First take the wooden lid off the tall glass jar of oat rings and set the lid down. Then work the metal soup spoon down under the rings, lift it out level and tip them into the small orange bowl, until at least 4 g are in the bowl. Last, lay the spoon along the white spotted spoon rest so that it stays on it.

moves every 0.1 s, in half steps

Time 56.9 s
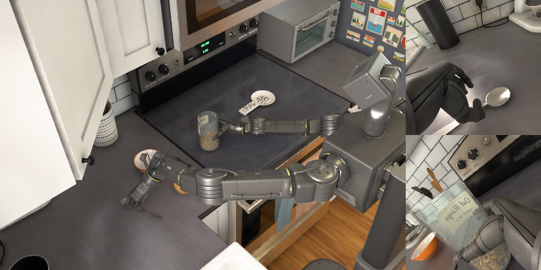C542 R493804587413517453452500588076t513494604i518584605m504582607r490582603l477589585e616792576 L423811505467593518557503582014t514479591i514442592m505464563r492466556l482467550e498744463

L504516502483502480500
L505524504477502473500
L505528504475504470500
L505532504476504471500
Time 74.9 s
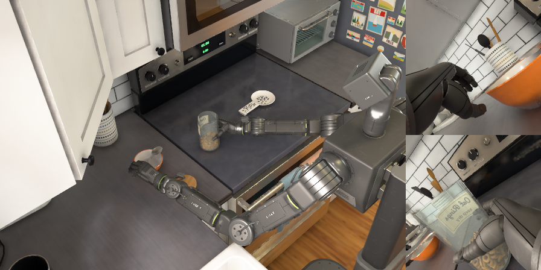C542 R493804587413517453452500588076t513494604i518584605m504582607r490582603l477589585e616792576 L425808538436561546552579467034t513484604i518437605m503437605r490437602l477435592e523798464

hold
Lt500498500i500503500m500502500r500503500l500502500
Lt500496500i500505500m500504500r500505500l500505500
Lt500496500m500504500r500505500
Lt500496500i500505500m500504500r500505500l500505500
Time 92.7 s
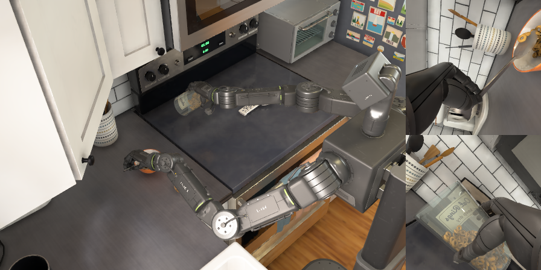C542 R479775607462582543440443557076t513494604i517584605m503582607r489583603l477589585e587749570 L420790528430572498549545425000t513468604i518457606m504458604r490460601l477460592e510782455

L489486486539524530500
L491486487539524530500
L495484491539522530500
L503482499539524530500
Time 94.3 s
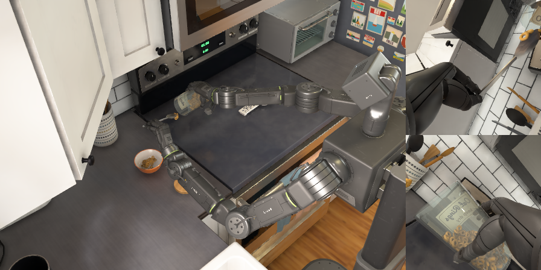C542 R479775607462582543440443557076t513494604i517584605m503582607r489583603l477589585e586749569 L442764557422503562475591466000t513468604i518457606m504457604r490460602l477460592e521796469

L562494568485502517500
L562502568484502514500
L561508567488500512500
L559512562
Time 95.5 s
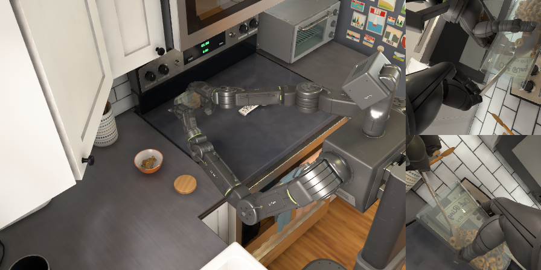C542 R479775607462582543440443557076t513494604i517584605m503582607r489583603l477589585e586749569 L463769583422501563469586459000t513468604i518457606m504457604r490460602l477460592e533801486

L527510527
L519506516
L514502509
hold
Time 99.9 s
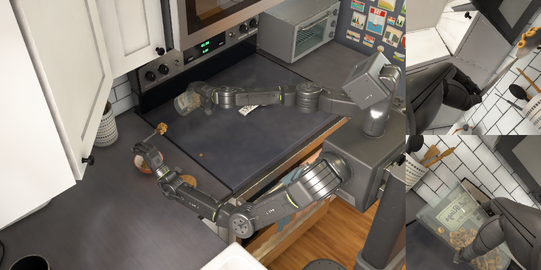C542 R479775607462582543440443557076t513494604i517584605m503582607r489583603l477589585e586749569 L428779541420503559494599488000t513468604i518457606m504457604r489459602l477460592e524798471

L461516448497494501500
L461516448497494501500
L461516448498492499500
L464518451498494499500
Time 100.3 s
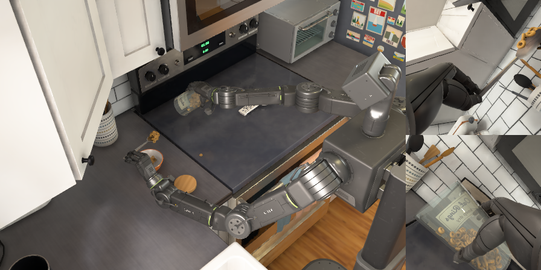C542 R479775607462582543440443557076t513494604i517584605m503582607r489583603l477589585e587749569 L422782533418503557494599486000t513468604i518457606m504457604r489459602l477460592e520795469

L473524460492494498500
L484530470483496494500
L494536481476496490500
L502538487470496488500
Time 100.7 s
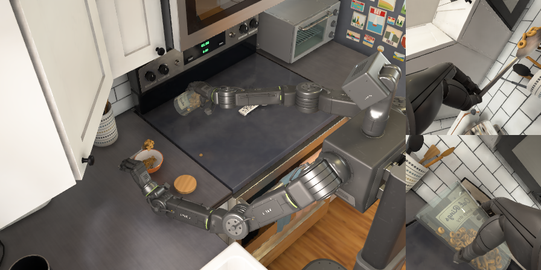C542 R479775607462582543440443557076t513494604i517584605m503582607r489583603l477589585e587749569 L417787528417509555497598480000t513467604i518457606m504457604r489459602l477460592e518793466

L508540493466496488500
L511536496464494487500
L512532499462494486500
L513524502461492483500
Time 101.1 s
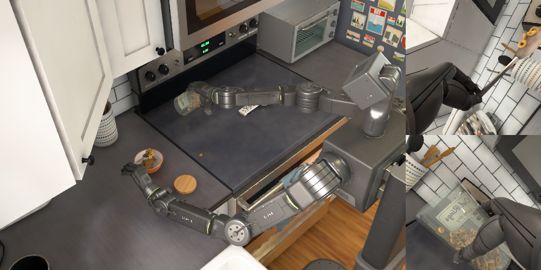C542 R479775607462582543440443557076t513494604i517584605m503582607r489583603l477589585e587749569 L418793527416524549504593462000t513468604i518457606m504457604r489459602l477460592e520795460

L512514503460492482500
L513506506461488479500
L511496505460486476500
L510490507462484473500
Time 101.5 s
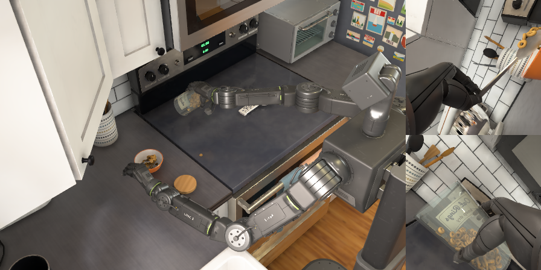C542 R479775607462582543440443557076t513494604i517584605m503582607r489583603l477589585e587749569 L419796528417542538516582445000t513468604i518457606m504457604r489459602l477460592e520794455

L508484506461482470500
L508482506462480468500
L508480506460480467500
L508480506460480467500
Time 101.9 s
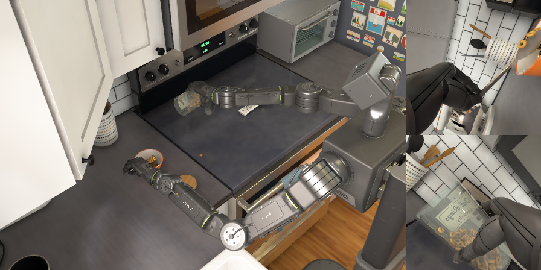C542 R479775607462582543440443557076t513494604i517584605m503582607r489583603l477589585e587749569 L420795528423561519535565433000t513467604i518457606m504457604r489459602l477460592e515789452

L508480506460480467500
L508480506462480468500
L508482506467484473500
L506482505474486476500
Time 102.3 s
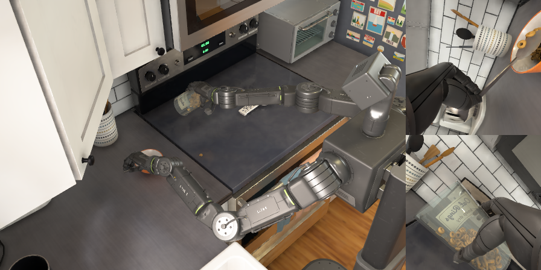C542 R479775607462582543440443557076t513494604i517584605m503582607r489583603l477589585e587749569 L420793529433575498551544426000t513467604i518457606m504457604r489459602l477460592e510781455

L507488504483492485500
hold
hold
hold
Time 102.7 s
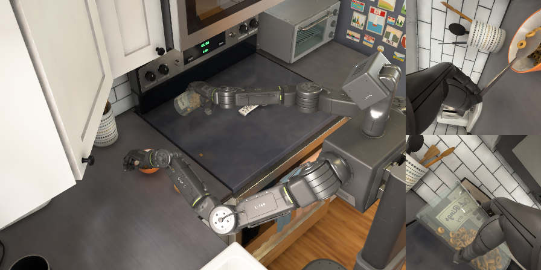C542 R479775607462582543440443557076t513494604i517584605m503582607r489583603l477589585e587749569 L421792529439578490556535425000t513467604i518457606m504457604r489459602l477460592e508779458

hold
hold
hold
L503496499
L502494496506502505500
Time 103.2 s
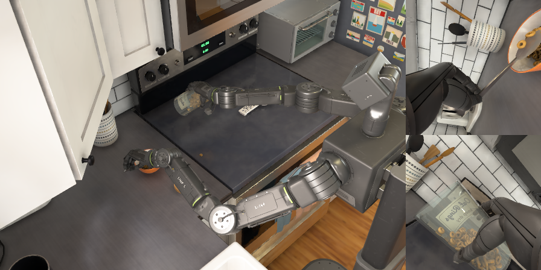C542 R479775607462582543440443557076t513494604i517584605m503582607r489583603l477589585e587749569 L421792529439578490556535425000t513467604i518457606m504457604r489459602l477460592e508779458

L498492495513506511500
L495490491523510518500
L493488488531514524500
L494488486537516529500
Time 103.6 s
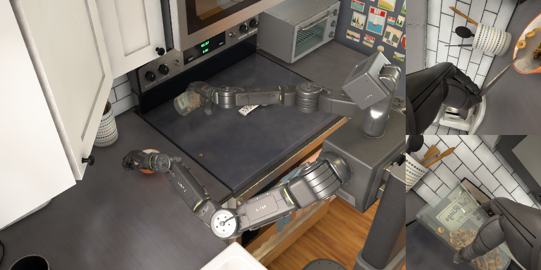C542 R479775607462582543440443557076t513494604i517584605m503582607r489583603l477589585e587749569 L420791529434575497552543426000t513467604i518457606m504457604r489459602l477460592e509781455

L494486486541518531500
L495486487541518531500
L498484490541520531500
L504482497540520533500
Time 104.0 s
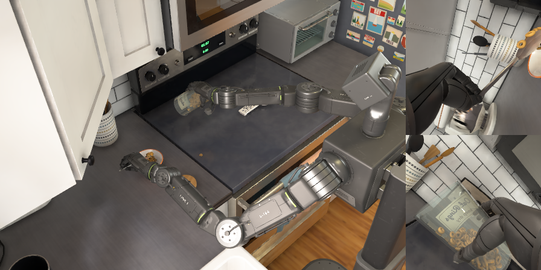C542 R479775607462582543440443557076t513494604i517584605m503582607r489583603l477589585e587749569 L418788527423561521535567434000t513467604i518457606m504457604r489459602l477460592e513786451

L511476505540520533500
L525464526538520532500
L542450545536520531500
L560438565533522532500
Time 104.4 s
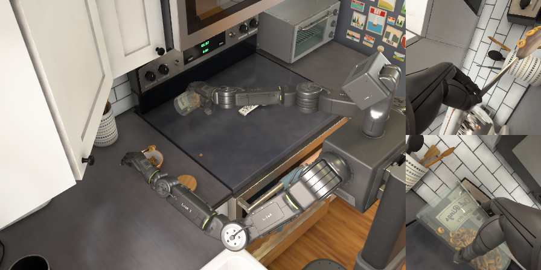C542 R479775607462582543440443557076t513494604i517584605m503582607r489583603l477589585e587749569 L420783531418541540516583446000t513468604i518457606m504457604r489459602l477460592e517791453

L571430577533522532500
L577426584532524531500
L578426587532524531500
L580428588530524530500
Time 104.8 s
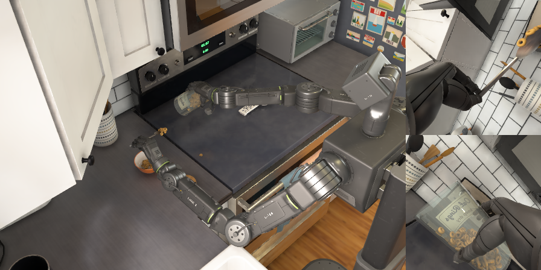C542 R479775607462582543440443557076t513494604i517584605m503582607r489583603l477589585e587749569 L429774542418523553498591458000t513468604i518457606m504457604r489459602l477460592e520796462

L578436587527522531500
L575452583514516527500
L571468579500510522500t503475488m500502500r501506497
L567484573489504519500
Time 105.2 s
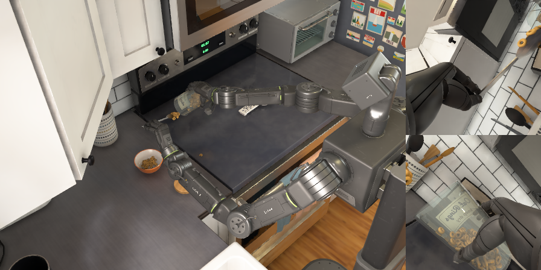C542 R479775607462582543440443557076t513494604i517584605m503582607r489583603l477589585e586749569 L441764557422503563479593470000t513467604i518457606m504457605r489459602l477460592e523797471

L564492569485502517500
L564500569486502515500
L562506568488502512500
L558512564491500509500
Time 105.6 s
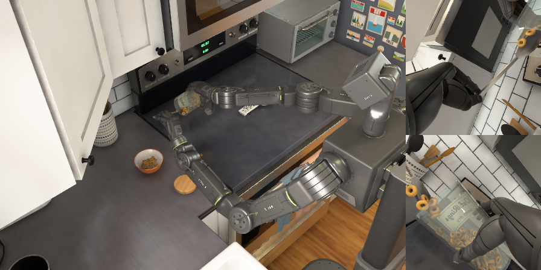C542 R479775607462582543440443557076t513494604i517584605m503582607r489583603l477589585e586749569 L450764568423502564472589463000t513468604i518457606m503457605r489459602l477460592e525798476

L554514558
L547514550499500502500
L543514543501502498500
L540514542504502497500
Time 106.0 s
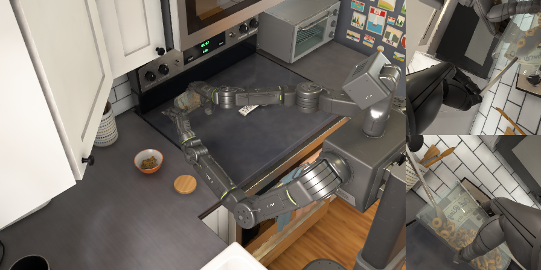C542 R479775607462582543440443557076t513494604i517584605m503582607r489583603l477589585e586749569 L457766576423501563470587461000t513468604i518457606m503457605r489459602l477460592e529800482

L540514542504502495500
L540516542504500495500
L540516542504500495500
L534512535
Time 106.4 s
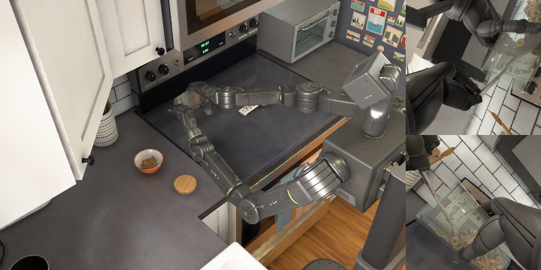C542 R479775607462582543440443557076t513494604i517584605m503582607r489583603l477589585e586749569 L462769582423502564472589463000t513467604i518457606m503457605r489459602l477460592e534802488

L529508527504500497500
L519504516
L514502509
L507500504t502475488m500503498r502506497
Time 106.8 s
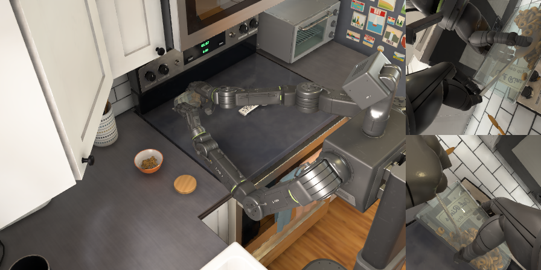C542 R479775607462582543440443557076t513494604i517584605m503582607r489583603l477589585e586749569 L466770586423502564473590465000t513468604i518457606m503457605r489459602l477460592e537802491

hold
hold
hold
hold
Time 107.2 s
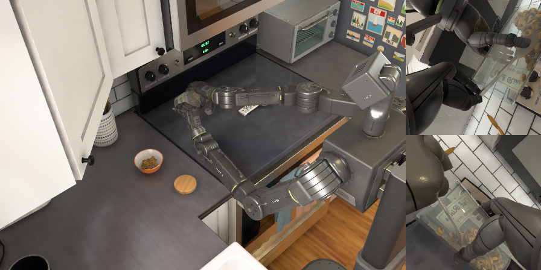C542 R479775607462582543440443557076t513494604i517584605m503582607r489583603l477589585e586749569 L466771586423502564473590465000t513468604i518457606m503457605r490459602l477460592e538802491

hold
hold
hold
L504500497504500497500
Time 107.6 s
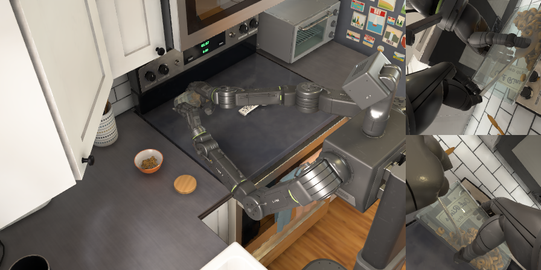C542 R479775607462582543440443557076t513494604i517584605m503582607r489583603l477589585e586749569 L466771586423502564473590465000t513468604i518457606m503457605r490459602l477460592e538802491

L502504496507500495500
L501508494512500490500
L497512492518500486500
L495514491520500483500
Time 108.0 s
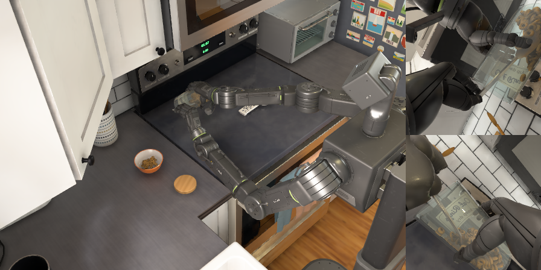C542 R479775607462582543440443557076t513494604i517584605m503582607r489583603l477589585e586749569 L465771586423502564476592468000t513468604i518457606m503457605r490459602l477460592e539802492

L495516491522500482500
L495514488522500482500
L494512486522498482500
L491510482522498482500
